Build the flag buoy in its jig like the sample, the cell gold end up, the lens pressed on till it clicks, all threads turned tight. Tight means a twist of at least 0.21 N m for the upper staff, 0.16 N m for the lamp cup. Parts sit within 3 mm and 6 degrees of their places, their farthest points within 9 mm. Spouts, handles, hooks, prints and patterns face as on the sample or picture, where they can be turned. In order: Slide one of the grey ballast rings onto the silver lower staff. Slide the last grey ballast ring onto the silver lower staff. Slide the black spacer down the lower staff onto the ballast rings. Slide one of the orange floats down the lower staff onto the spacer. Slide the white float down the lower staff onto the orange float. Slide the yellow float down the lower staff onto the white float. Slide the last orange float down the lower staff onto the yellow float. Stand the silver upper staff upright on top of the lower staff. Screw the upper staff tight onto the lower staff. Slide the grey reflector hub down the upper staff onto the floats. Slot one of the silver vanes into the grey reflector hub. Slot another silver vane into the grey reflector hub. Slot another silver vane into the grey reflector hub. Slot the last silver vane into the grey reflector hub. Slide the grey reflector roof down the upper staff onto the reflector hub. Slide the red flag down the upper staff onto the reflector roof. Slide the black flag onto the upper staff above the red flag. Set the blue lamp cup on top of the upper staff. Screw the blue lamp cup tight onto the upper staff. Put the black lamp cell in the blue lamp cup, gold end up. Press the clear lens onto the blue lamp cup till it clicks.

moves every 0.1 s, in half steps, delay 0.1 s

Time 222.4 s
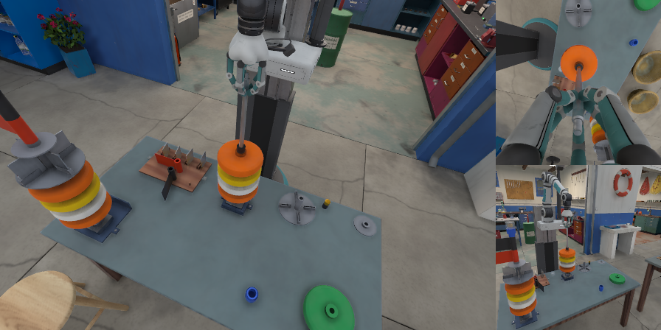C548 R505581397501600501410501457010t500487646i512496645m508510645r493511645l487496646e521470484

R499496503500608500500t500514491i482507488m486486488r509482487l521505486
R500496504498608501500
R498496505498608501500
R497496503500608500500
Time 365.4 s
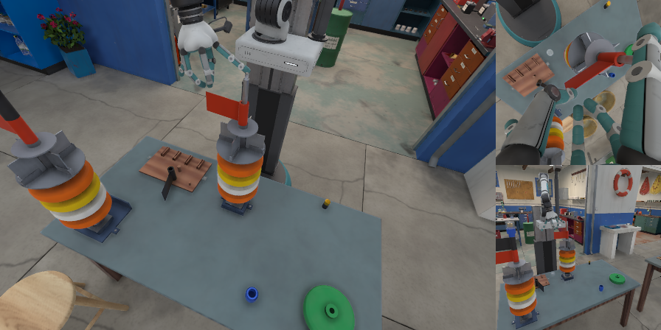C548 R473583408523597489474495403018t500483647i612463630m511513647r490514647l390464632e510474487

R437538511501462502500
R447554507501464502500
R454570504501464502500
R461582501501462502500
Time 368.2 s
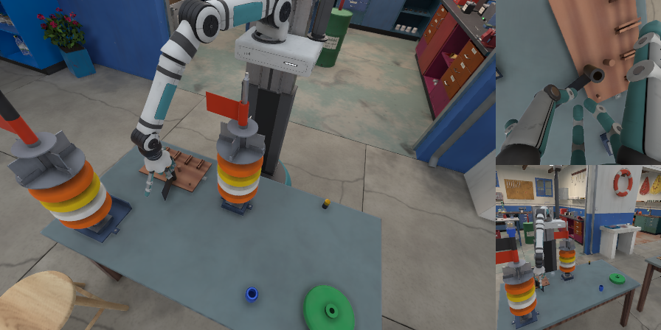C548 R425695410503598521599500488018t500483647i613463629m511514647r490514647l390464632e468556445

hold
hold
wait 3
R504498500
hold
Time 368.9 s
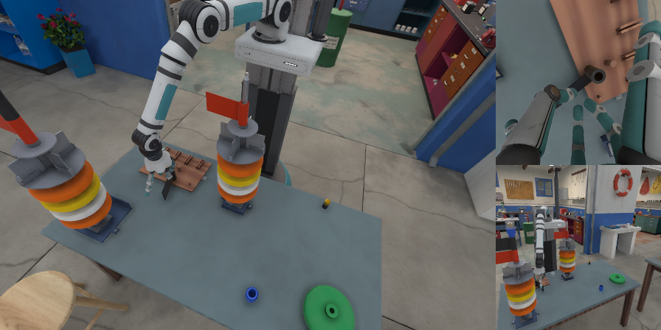C548 R425695410502598521599501489018t500483647i613463629m511514647r490514647l390464632e468555445

hold
hold
R503508501499498498500
R505520502
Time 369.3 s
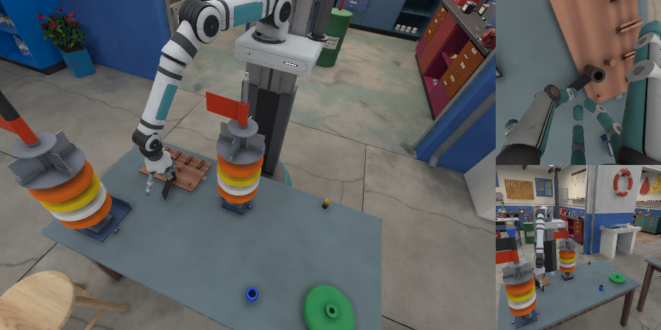C548 R426695409502598521599501489018t500483647i613463629m511514647r490514647l390464632e469555445

R505530502499496498500
R504532500500496500500
R504532500
R503528501
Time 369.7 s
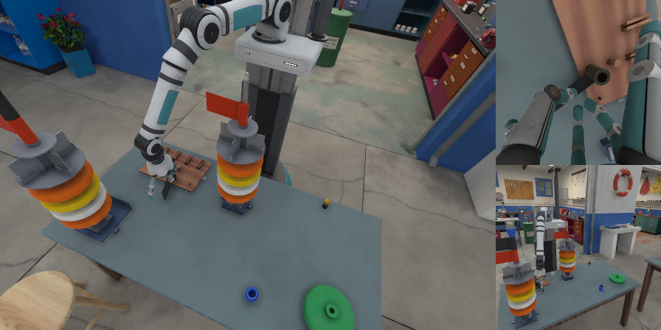C548 R426701409503598521600499491018t500483647i613463629m511514647r490514647l390464632e469561445

R501518502
R501512502t500502500m498499500r501499500l497499497
Rt500506500m496496500r503496500
R501502502
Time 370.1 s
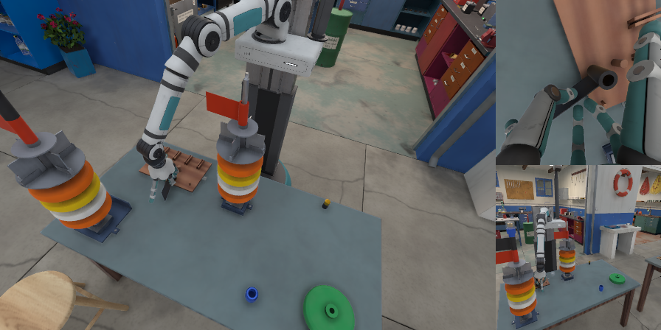C548 R427706409502598521600500492017t500484647i613463629m510513647r490514647l390464632e469566445

Rt500506500m497495500r504496500
Rt500506500m497495500r504496500l498499498
Rt500506500m496495500r504495500
Rt500505499m495494501r505494501
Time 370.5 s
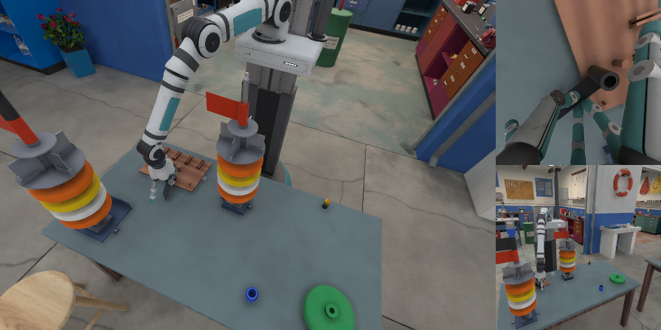C548 R427706409502598521600500492005t500491647i613463629m507509648r493509647l389464631e469567445

Rt500503498m496495499r504496499
Rt500506496i499501501m495495495r504495495l500500499
R501498502t500510494i495502504m493493492r506493492l503501503
R501486502t500510494i492503507m493493492l506502505
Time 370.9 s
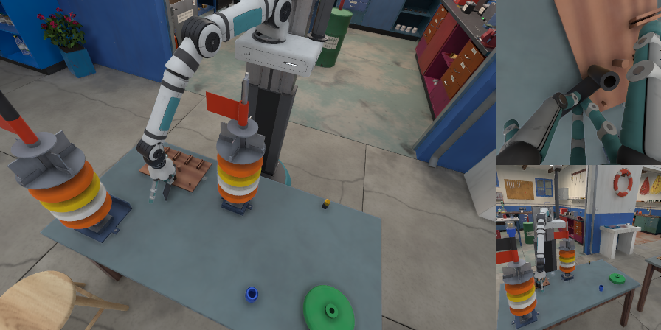C548 R427706409502598521600500492001t500493648i612463630m506507650r494507649l389464631e469566445

R501470502i493502506l506502505
R500456500i496501503r506492494l506502504
R500448500i497501502l505502504
R500444500m494491494l504501503
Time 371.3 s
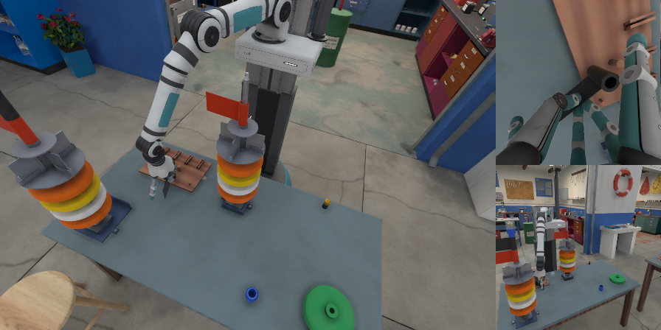C548 R427701409502598521600500492001t500495646i602467638m506508648r494508647l397466637e469561445

R501442502i497501502l505502503
R503442501i497501502l501500501
R504438500500504500500i497501502l501500500
R511422495502514499500l502501501
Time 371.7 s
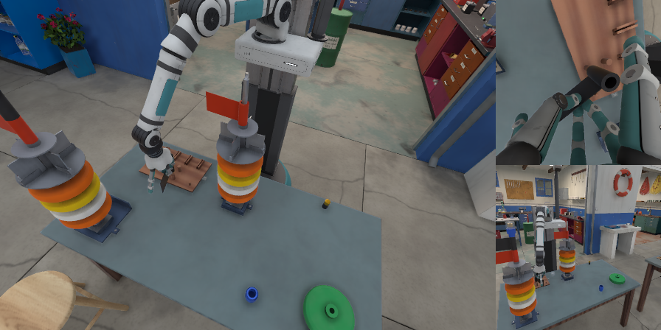C548 R427689409502598521600500492001t500495646i599468640m506508648r494508647l402468641e469549445

R518406490501524497500
R522396486501532497500i498500501m494492494l504501502
R525394487501536497500
R524392486502536499500l504501502
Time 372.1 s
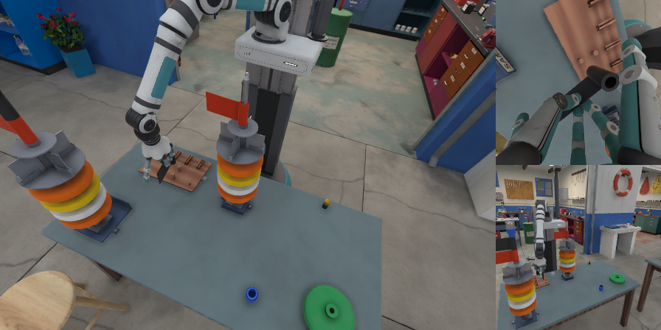C548 R430668407507598520596499473001t500495646i596468642m506508648r494508647l405469642e473530447

R525392487502536499500i499501501l504501502
R525394487499536498500
R525394487499536498500
R525392487501536497500i501500499l502501501
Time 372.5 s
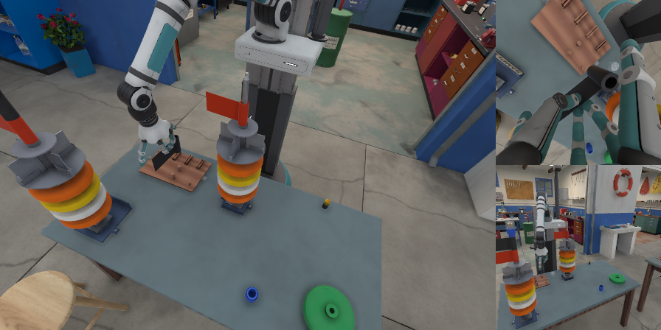C548 R435649404511598518587499451001t500495646i596469643m506508648r494508647l409470644e477518450

R525392487501536497500
R525394487501536497500
R522394486501536497500i498500501m494492495r507493495
R522392486499536498500
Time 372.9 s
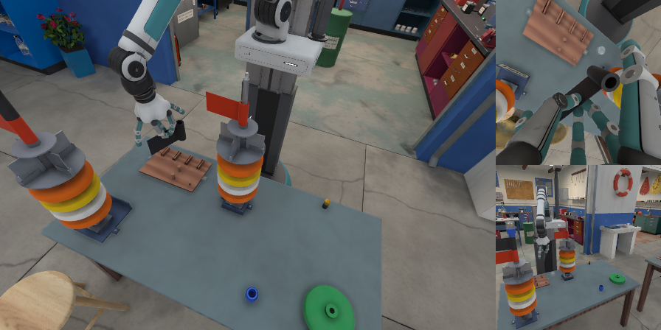C548 R441626401516598514571498430001t500495646i596469642m506508648r494508647l410471645e483505456

R522392486499536498500
R527394487501536497500
R529398486501536497500
R533406486499536498500
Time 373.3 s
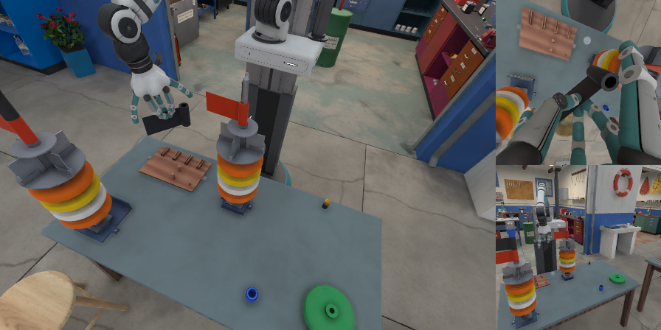C548 R446603397520597509550498413001t500495646i594469643m506508648r494508648l410471645e489494462

R538416488499536498500
R544428492499538498500
R550434496499538498500
R554434506499538498500
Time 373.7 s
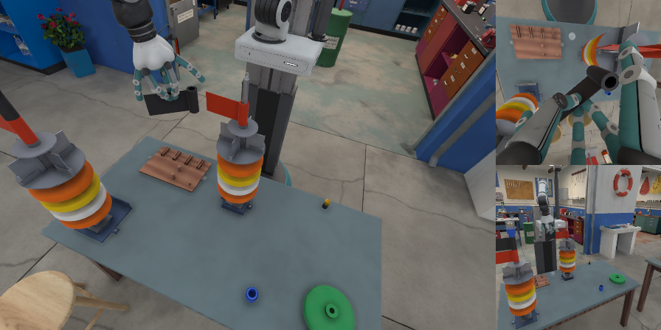C548 R454585394523597503524497403001t500495646i594469643m506508648r494508648l410471645e496486469

R557430513499536498500
R558424524500536500500
R559418532500536500500
R562414535499534498500
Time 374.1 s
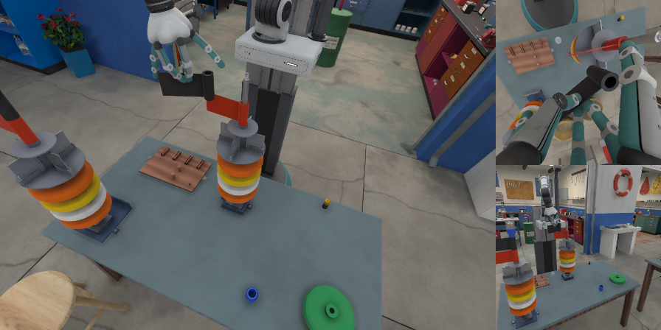C548 R466571396523597496497497400001t500495646i594469643m506508648r494508648l410471645e506478479

R564418534499532498500
R567430526499530498500
R569444519499528498500
R558462510501522497500
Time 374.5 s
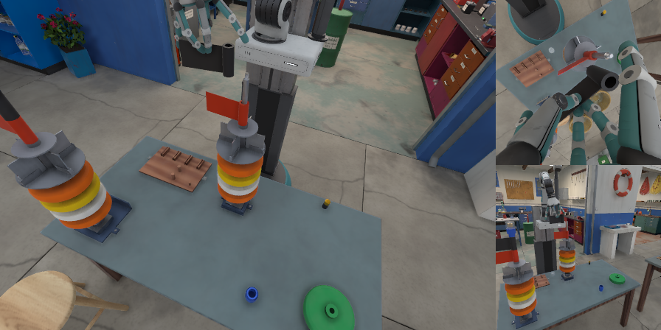C548 R480554402521597490472496404001t500495646i594469643m506508648r494508648l410471645e518471494

R545476503501516497500
R526488500
R513492501500504500500
R505496502t500509495i499501500m494493495r507492494l501500500
